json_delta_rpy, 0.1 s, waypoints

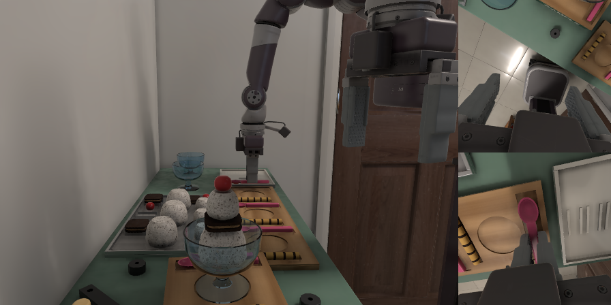R 399 -341 42, -1 0 -100, -35 -94 1, 12. L 495 186 220, 0 0 -100, 0 -100 0, 94. Base. Camera 797 450 272, -38 -91 -18, -92 38 1

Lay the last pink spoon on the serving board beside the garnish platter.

{"right": {"position": {"x": 0.1, "y": 0.2, "z": -0.2}, "rotation": {"roll": 0.3, "pitch": 0.1, "yaw": 0.1}, "grip": 0.10}, "left": {"position": {"x": -0.1, "y": -0.7, "z": 0.2}, "rotation": {"roll": 0.0, "pitch": -0.1, "yaw": 0.0}}}
